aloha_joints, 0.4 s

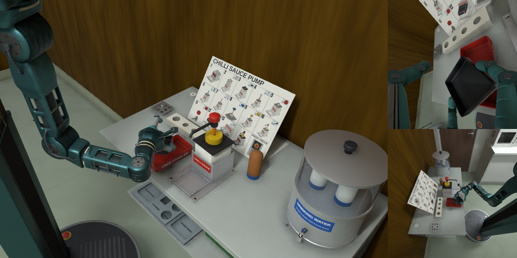R joints 29 -5 92 98 -97 88, 399 88 123, 31 79 -53, -20 -49 -85, 99, tips 0 -56 152, 51 29 153, -51 30 153. Torso joints 701. Base. Camera 310 -856 907, 18 76 -62, 97 -23 1
[0.506, -0.083, 1.603, 1.709, -1.701, 1.541, 0.67, 0.000, -0.056, 0.152, 0.051, 0.029, 0.153, -0.051, 0.030, 0.153, 0.701, 0.000, 0.000, 0.000]

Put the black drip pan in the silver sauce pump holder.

[0.802, -0.122, 1.605, 1.706, -1.601, 1.492, 0.57, 0.000, -0.056, 0.152, 0.039, 0.023, 0.152, -0.039, 0.022, 0.152, 0.701, 0.000, 0.000, 0.000]
